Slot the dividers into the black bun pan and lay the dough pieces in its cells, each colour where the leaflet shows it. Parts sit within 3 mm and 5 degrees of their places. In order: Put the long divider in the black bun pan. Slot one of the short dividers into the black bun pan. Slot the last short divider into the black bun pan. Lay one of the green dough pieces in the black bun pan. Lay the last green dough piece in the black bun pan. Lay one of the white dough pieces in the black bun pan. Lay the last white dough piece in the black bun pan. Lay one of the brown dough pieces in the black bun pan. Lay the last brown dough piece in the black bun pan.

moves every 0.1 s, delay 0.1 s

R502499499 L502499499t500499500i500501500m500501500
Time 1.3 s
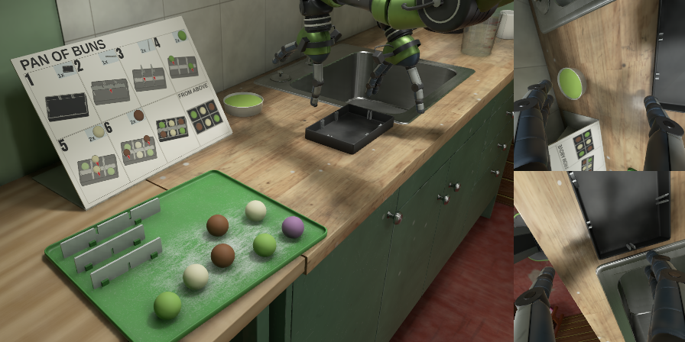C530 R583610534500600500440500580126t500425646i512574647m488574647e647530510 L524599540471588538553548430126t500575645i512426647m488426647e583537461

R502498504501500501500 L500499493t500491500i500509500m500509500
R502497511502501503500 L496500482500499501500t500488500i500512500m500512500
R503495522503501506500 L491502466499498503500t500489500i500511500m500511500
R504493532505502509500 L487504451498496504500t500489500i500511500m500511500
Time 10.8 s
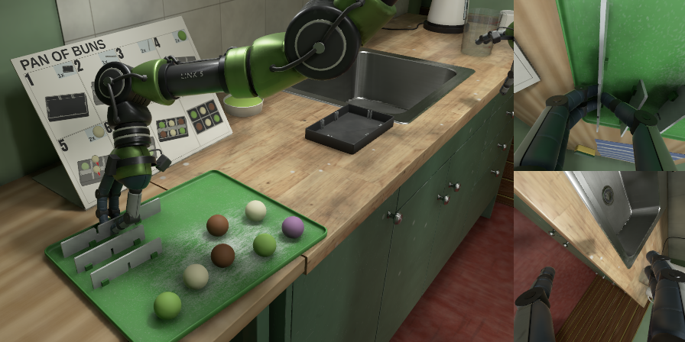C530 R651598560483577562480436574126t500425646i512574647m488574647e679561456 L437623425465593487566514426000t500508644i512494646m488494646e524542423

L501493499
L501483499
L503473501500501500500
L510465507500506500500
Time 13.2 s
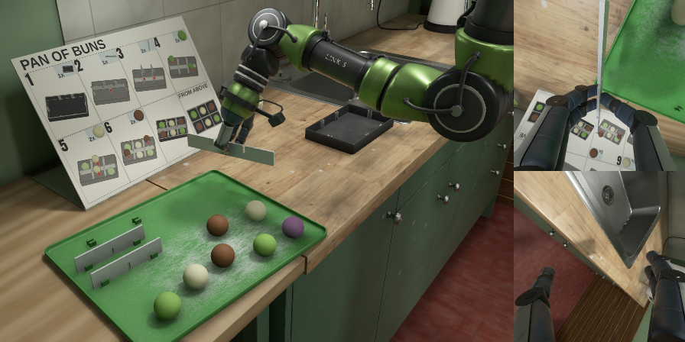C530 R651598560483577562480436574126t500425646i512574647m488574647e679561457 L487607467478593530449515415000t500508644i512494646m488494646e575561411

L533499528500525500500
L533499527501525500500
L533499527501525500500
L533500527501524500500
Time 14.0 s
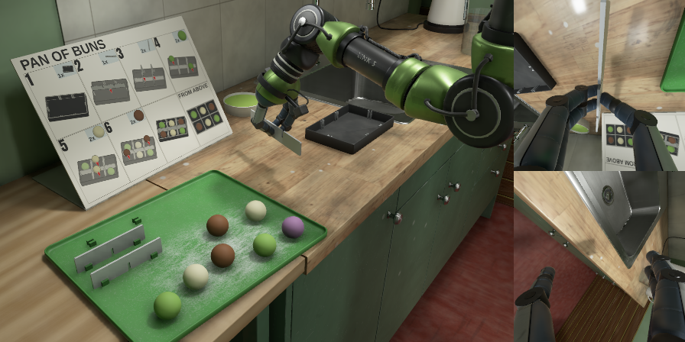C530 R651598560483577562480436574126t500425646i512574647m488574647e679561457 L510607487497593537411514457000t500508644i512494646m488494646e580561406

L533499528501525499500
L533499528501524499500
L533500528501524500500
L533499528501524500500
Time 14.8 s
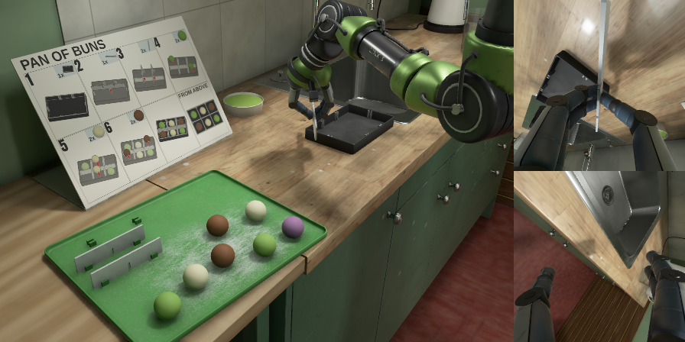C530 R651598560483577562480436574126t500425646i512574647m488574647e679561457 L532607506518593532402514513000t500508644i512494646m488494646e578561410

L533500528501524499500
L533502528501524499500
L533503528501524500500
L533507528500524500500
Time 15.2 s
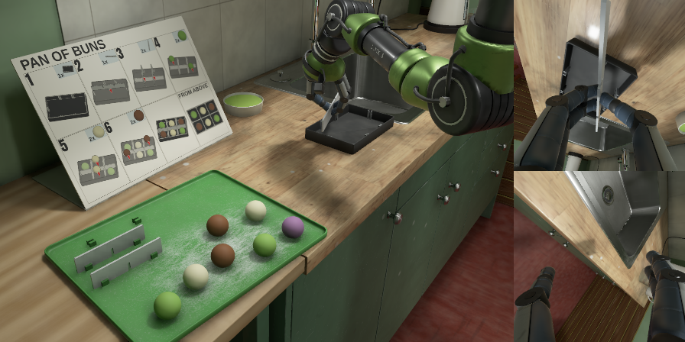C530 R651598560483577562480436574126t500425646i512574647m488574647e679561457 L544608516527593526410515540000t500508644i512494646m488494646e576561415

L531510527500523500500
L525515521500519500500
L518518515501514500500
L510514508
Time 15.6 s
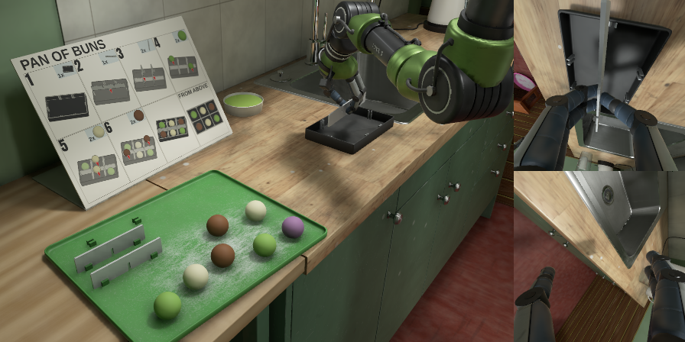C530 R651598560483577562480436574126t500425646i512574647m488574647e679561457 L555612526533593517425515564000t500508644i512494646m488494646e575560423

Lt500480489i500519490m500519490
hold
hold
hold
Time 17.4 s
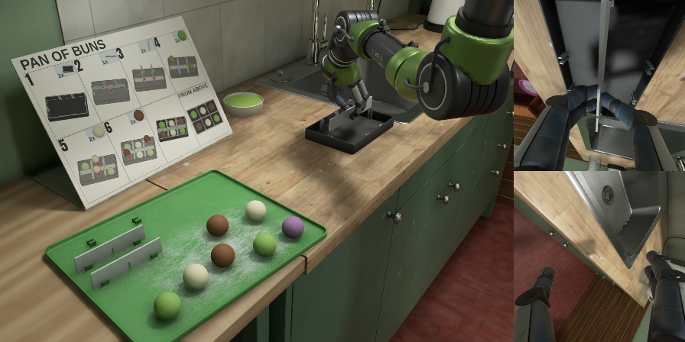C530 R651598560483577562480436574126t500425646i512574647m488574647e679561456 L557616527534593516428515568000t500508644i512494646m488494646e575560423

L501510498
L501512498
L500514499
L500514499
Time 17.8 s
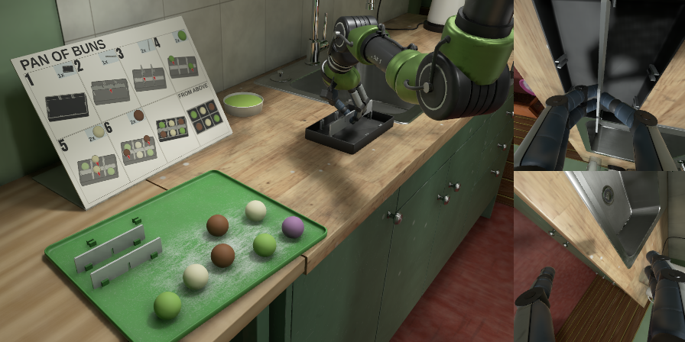C530 R651598560483577562480436574126t500425646i512574647m488574647e679561456 L557619527534593516428515568000t500508644i512494646m488494646e575560423

L500513499
L501510499
L501506500
hold
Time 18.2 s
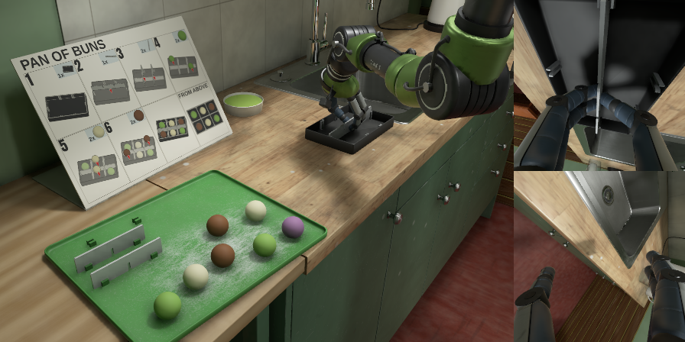C530 R651598560483577562480436574126t500425646i512574647m488574647e679561457 L557623527534593516428515568000t500508644i512494646m488494646e574560424

hold
hold
L500500499t500490495i500510495m500510495
L500499499t500499500i500501500m500501500
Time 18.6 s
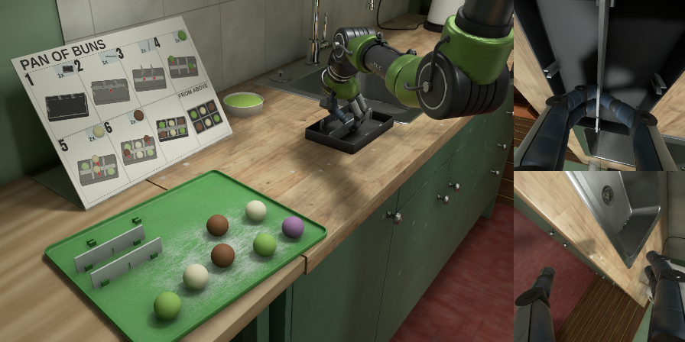C530 R652598560483577562480436574126t500425646i512574647m488574647e679561456 L557624527534593516428515568000t500508644i512494646m488494646e574560424

L500498499t500501500i500499500m500499500
L500496499t500502500i500497500m500497500
L501488499t500503500i500497500m500497500
L499477498500499500500t500506500i500493500m500493500
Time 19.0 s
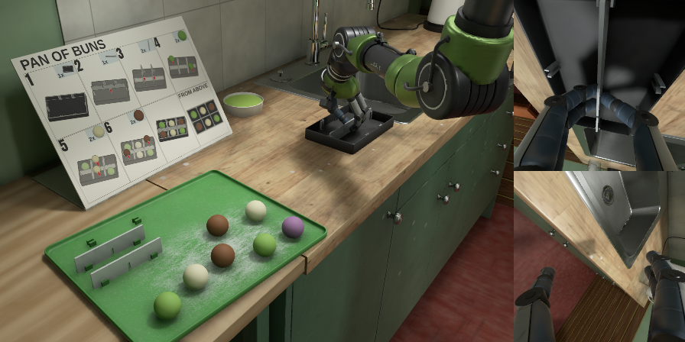C530 R651598560483577562480436574126t500425646i512574647m488574647e679561457 L557623527534593516428515568001t500510644i512492646m488492646e574560424

L493467491501494500500t500507501
L485462482501487500500t500504501
L477467474501482499500
L472476469500478499500i500499500m500499500
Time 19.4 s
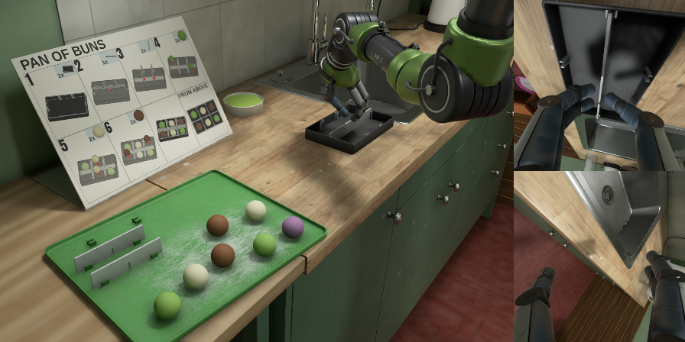C530 R651598560483577562480436574126t500425646i512574647m488574647e679561456 L555614525533593519424515563014t500516645i512485646m488485646e575560421

L470487467500477499500
L470493467500476500500
L470496467500476500500t500501500
L470498467500475500500
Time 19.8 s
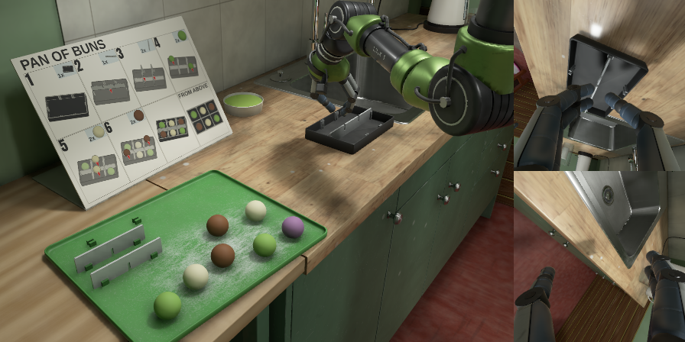C530 R651598560483577562480436574126t500425646i512574647m488574647e679561457 L545608515528592527410515541015t500516645i512485646m488485646e577561412

L470499467500475500500
L470500467500475501500
L470500467500476501500
L470500467501476501500
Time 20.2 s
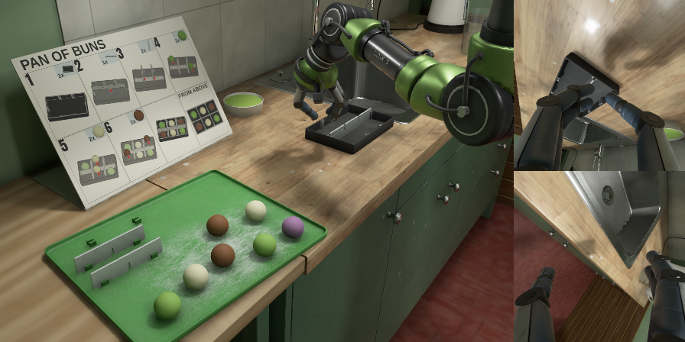C530 R651598560483577562480436574126t500425646i512574647m488574647e679561457 L534608504519592535402515513016t500517645i512485646m488485646e580561406

L470500467501476500500
L470500467501476500500
L470499467500476500500
L470499467500476501500
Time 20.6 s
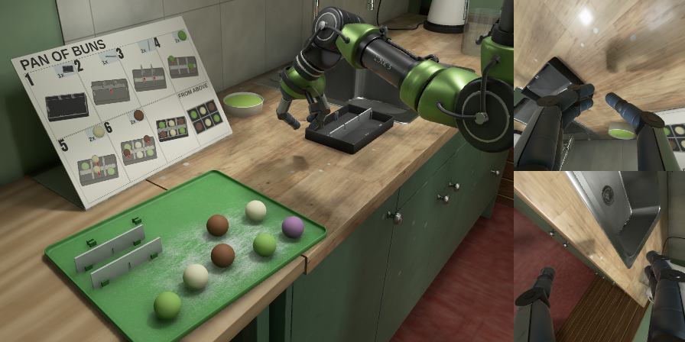C530 R651598560483577562480436574126t500425646i512574647m488574647e679561457 L523608493509591540402515486016t500517645i512485646m488484646e583561402

L470499467500475501500
L470500467500475501500
L470500468500475501500
L471500468500476501500
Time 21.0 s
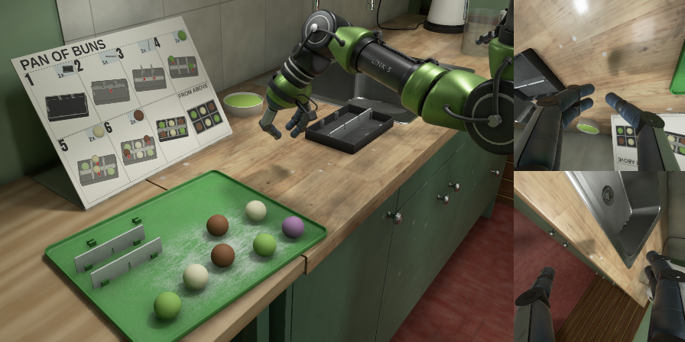C530 R651598560483577562480436574126t500425646i512574647m488574647e679561457 L512608483497591541410515458016t500517645i512485646m488484646e585561401

L470499468500476501500
L470499468500476501500
L470499468500475501500
L471500468500475500500
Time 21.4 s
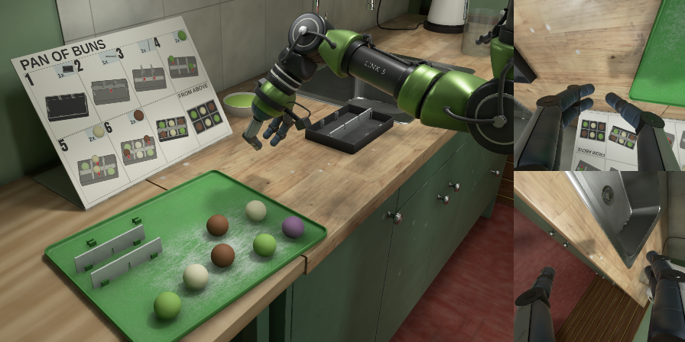C530 R651598560483577562480436574126t500425646i512574647m488574647e679561457 L502608472485591539426515435016t500517645i512485646m488484646e585561402

L471500468500475500500
L470500468500476501500
L470499468500476501500
L470499468500476501500
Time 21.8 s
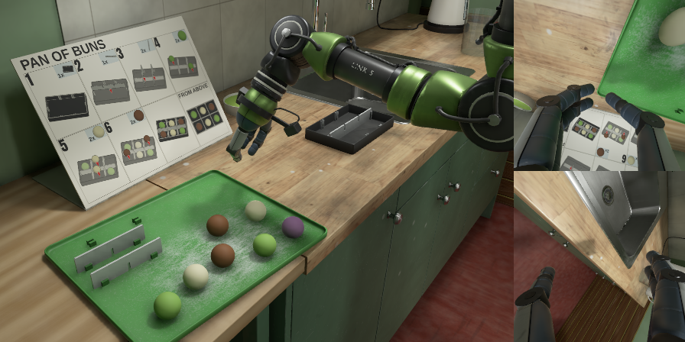C530 R651598560483577562480436574126t500425646i512574647m488574647e679561457 L491608461474591533447515416016t500517645i512485646m488484646e583561405

L470499468500475501500
L470499468499475501500
L470500468499475501500
L470499468499476501500
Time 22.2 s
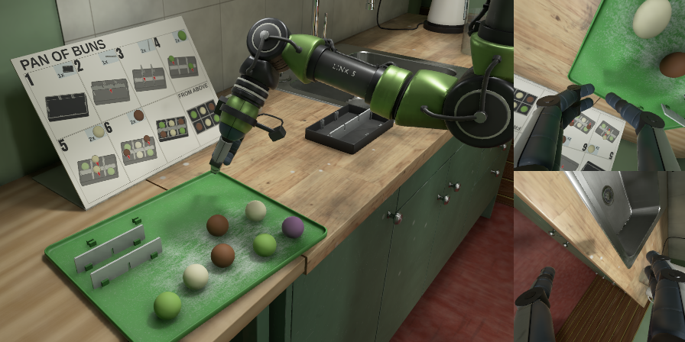C530 R651598560483577562480436574126t500425646i512574647m488574647e679561457 L480608451465590524473515405016t500517645i512485646m488484646e578561409

L470499469500476501500
L470499469500476500500
L470499469500475500500
L469499468499475501500
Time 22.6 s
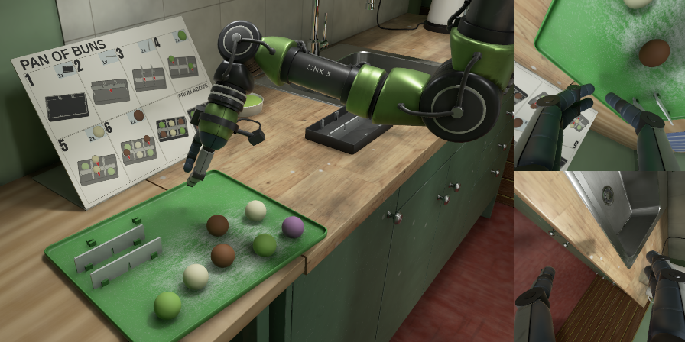C530 R651598560483577562480436574126t500425646i512574647m488574647e679561457 L468608439459590512504515401016t500517645i512485646m488484646e567561413

L470499468499475501500
L470500468499476501500
L470501469500476501500
L469502469500476501500
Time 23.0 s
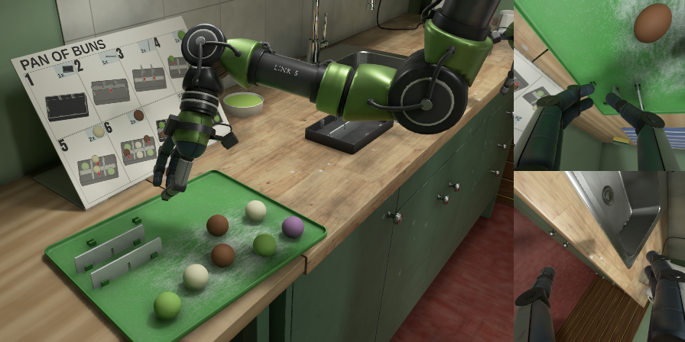C530 R651598560483577562480436574126t500425646i512574647m488574647e679561457 L458608428456590499532515407016t500517645i512485646m488484646e556558416

L470504470500476501500
L471506470499477500500
L477511475499481500500
L483513481499486500500
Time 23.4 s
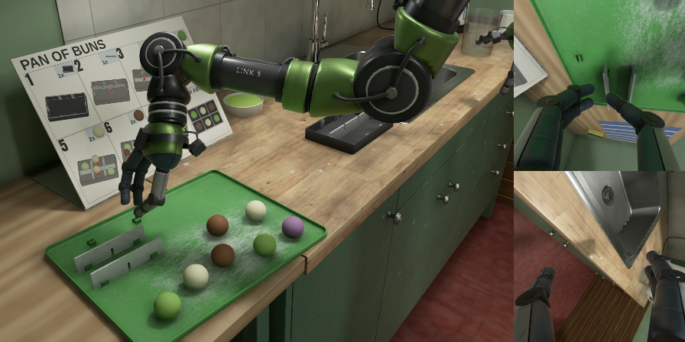C530 R651598560483577562480436574126t500425646i512574647m488574647e679561457 L448610419457590488554515417016t500517645i512485646m488484646e546555417

L491510489500491500500
hold
hold
hold
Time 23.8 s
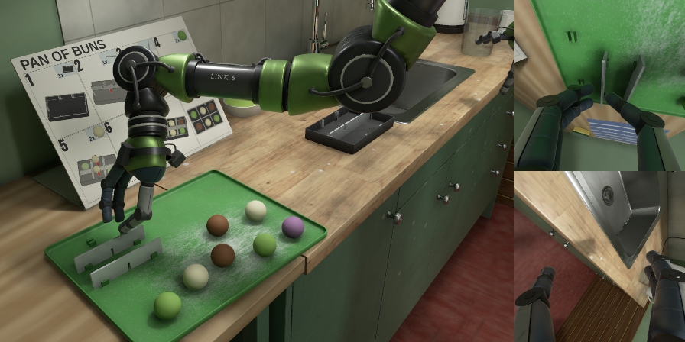C530 R651598560483577562480436574126t500425646i512574647m488574647e679561457 L443613414459590482565514425016t500517645i512485646m488484646e539552417

hold
hold
hold
L502499500
L502499500
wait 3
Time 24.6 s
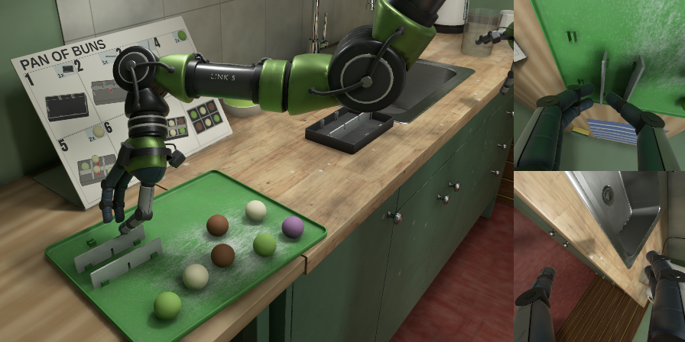C530 R651598560483577562480436574126t500425646i512574647m488574647e679561457 L444613414459590482565514425016t500517645i512485646m488484646e539552417

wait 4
L501509500
L500519501
L500525501
L500524500
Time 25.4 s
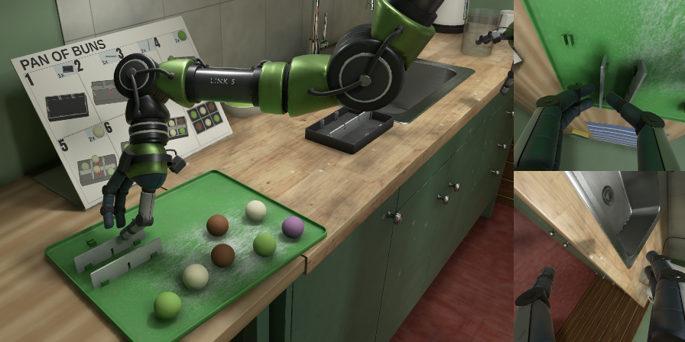C530 R651598560483577562480436574126t500425646i512574647m488574647e679561457 L444617414460590482565514425016t500517645i512485646m488484646e538551418

L501516500
hold
hold
hold
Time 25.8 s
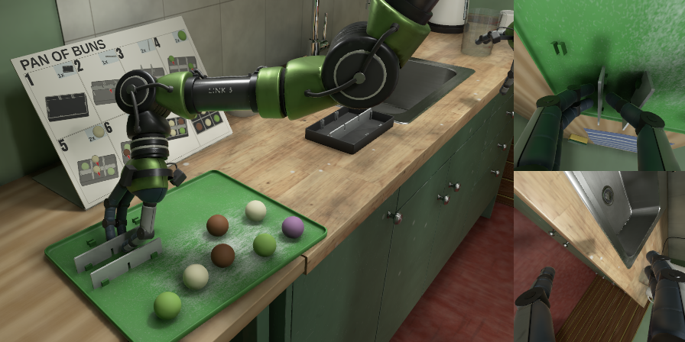C530 R651598560483577562480436574126t500425646i512574647m488574647e679561457 L443623414459590482565514425016t500517645i512485646m488484646e536551418

L502499499
hold
hold
L502499499
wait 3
Lt500497500i500504500m500504500
Lt500496500m500505500
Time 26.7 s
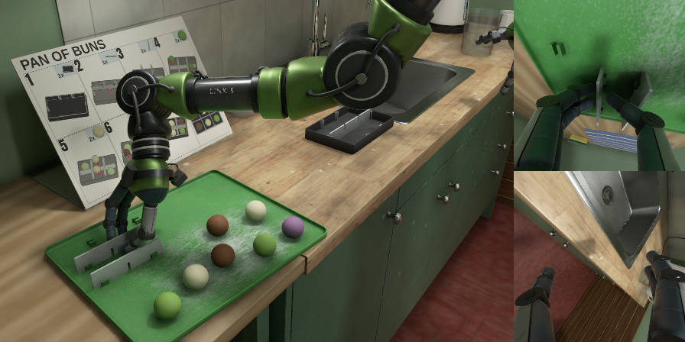C530 R651598560483577562480436574126t500425646i512574647m488574647e679561457 L444623414459590482565514425016t500517645i512485646m488485646e537551418

Lt500496500i500504500m500505500
Lt500496500i500505500m500505500
Lt500496500m500505500
Lt500496500i500505500m500505500
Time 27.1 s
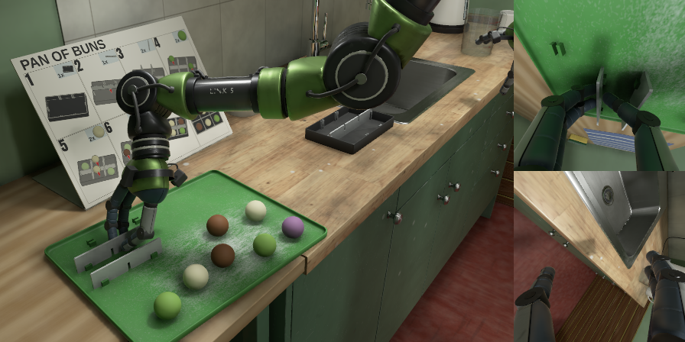C530 R651598560483577562480436574126t500425646i512574647m488574647e679561457 L444623414459590482565514425005t500512645i512490647m488490647e537551418

Lt500496500i500505500m500505500
Lt500499500i500501500m500501500
L501499499t500491495i500507496m500507496
Lt500481489i500514492m500514492
Lt500476485i500518490m500519489
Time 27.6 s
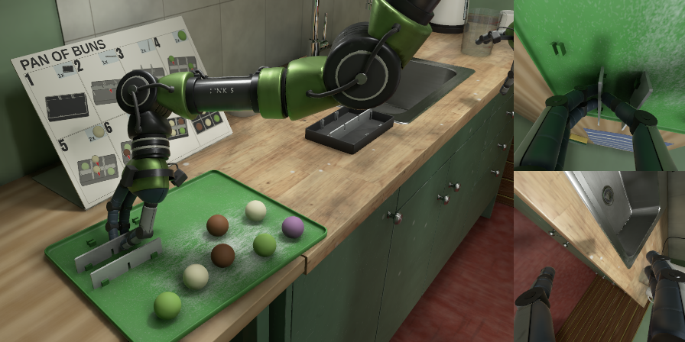C530 R651598560483577562480436574126t500425646i512574647m488574647e679561457 L444623414459590482565514425000t500510645i512493647m488494647e537551418

L501497499t500478487
L501493500i500518491m500519490
L502484500500500501500t500479488
L503475501500501501500
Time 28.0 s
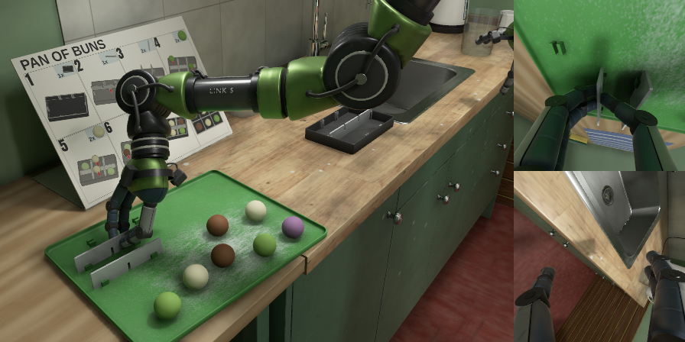C530 R651598560483577562480436574126t500425646i512574647m488574647e679561457 L443622414459590482565514425000t500508644i512494646m488494646e537551418

L512466509500504502500
L522462519500507502500
L535470530499511502500
L543480538499514502500
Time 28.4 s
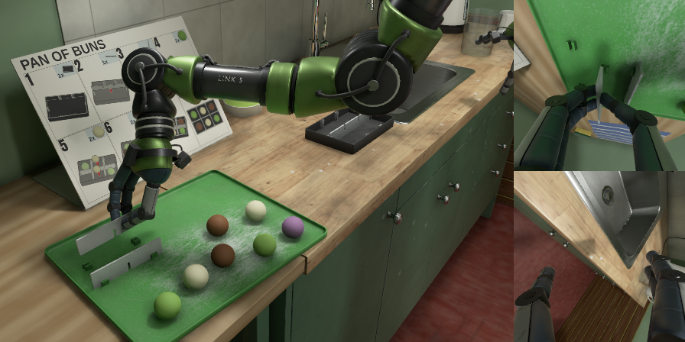C530 R651598560483577562480436574126t500425646i512574647m488574647e679561457 L446613417457589484562516423000t500507643i512493646m488494646e543554417

L549490543500516502500
L551495544500517501500
L551498544500517501500
L550499544501517501500
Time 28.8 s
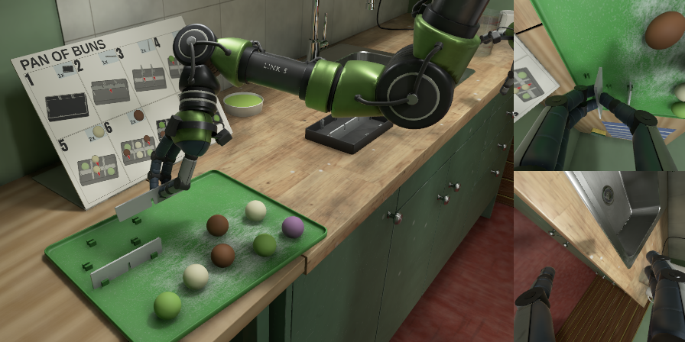C530 R651598560483577562480436574126t500425646i512574647m488574647e679561457 L461608431453588491547516413000t500507643i512493646m488494646e558559417

L549500544501517502500t500481489i500519489m500520489
L549500544501517502500
L550500545501517501500
L550499545501517501500
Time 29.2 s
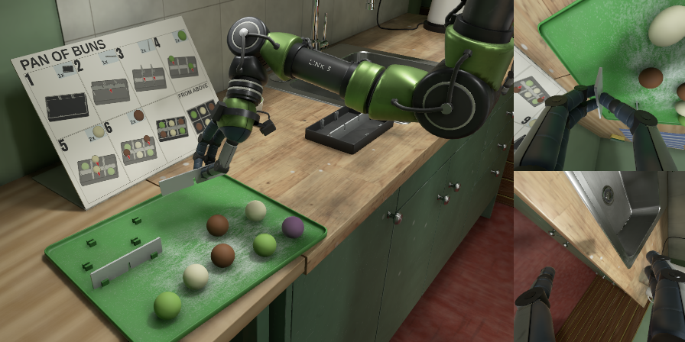C530 R651598560483577562480436574126t500425646i512574647m488574647e679561457 L478608446451587501529517406000t500507643i512493646m488494646e571561413

L550499545501517501500
L549500544502517501500
L549500544502517501500
L549500544502518501500
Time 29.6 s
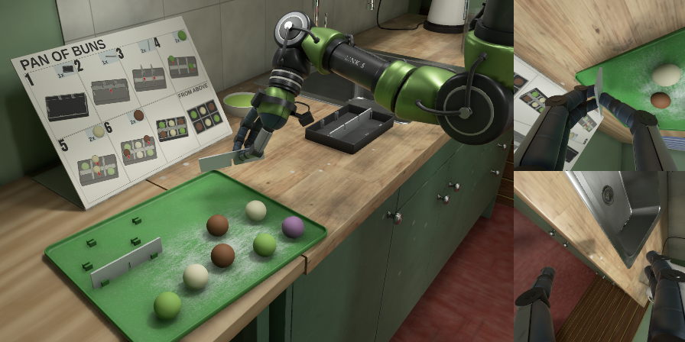C530 R651598560483577562480436574126t500425646i512574647m488574647e679561457 L495607462450586511510518402000t500507643i512493646m488494646e578561409

L549500545502518500500
L549500545502517500500
L549500545502517500500
L549500545502517500500
